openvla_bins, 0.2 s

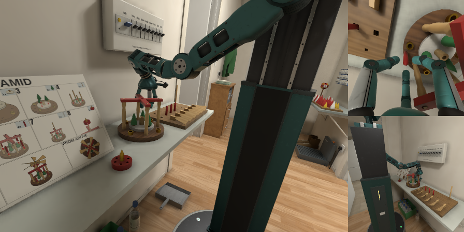R -141 -51 888, -9 94 32, -63 19 -75, 34, tips 0 -26 152, 22 12 152, -22 13 152. Base. Camera 1112, 9 -94 -32

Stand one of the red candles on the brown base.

127 136 131 128 128 128 59 128 128 128 128 128 128 128 128 128 128 128 128
